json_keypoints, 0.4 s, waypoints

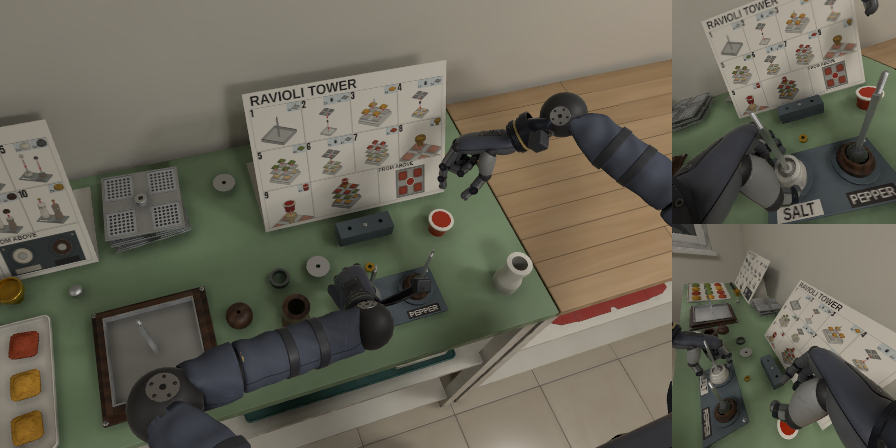R 601 -201 207, -29 35 -89, 77 64 0, 16, tips 15 25 124, 15 69 126, 6 43 74, -10 40 66, -21 39 59. L 511 -6 58, 5 -34 -94, -99 -13 -1, 33, tips 15 -14 124, 15 -80 125, 6 -44 68, -10 -41 60, -22 -40 55. Base. Camera 158 266 1015, 46 -24 -85, -35 -93 7
{"right": {"points": [635.5, -243.0, 314.2, 587.0, -212.5, 207.2, 614.5, -189.6, 207.3], "thumb": [14.9, 25.4, 124.4], "index": [14.8, 68.9, 125.7], "middle": [6.1, 43.3, 73.8], "ring": [-9.5, 40.2, 66.0], "little": [-21.1, 39.2, 59.3]}, "left": {"points": [505.3, 34.3, 170.9, 485.0, -9.5, 57.9, 537.6, -2.7, 58.2], "thumb": [14.9, -13.7, 124.4], "index": [15.1, -79.7, 125.5], "middle": [6.4, -43.8, 68.4], "ring": [-10.0, -41.3, 60.5], "little": [-21.7, -39.7, 54.7]}, "base": [0.0, 0.0, 0.000]}

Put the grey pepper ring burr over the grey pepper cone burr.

{"right": {"points": [634.9, -242.7, 314.1, 586.8, -211.9, 207.2, 613.9, -189.9, 207.0], "thumb": [14.8, 25.5, 124.4], "index": [14.6, 68.4, 125.6], "middle": [5.9, 43.1, 73.6], "ring": [-9.6, 40.2, 66.1], "little": [-21.0, 39.1, 59.3]}, "left": {"points": [504.2, 42.4, 180.8, 483.7, -2.1, 68.1, 536.7, 5.5, 68.2], "thumb": [15.1, -13.5, 124.4], "index": [15.1, -80.7, 125.5], "middle": [6.4, -43.9, 74.2], "ring": [-10.0, -40.8, 64.9], "little": [-20.9, -38.8, 59.6]}}
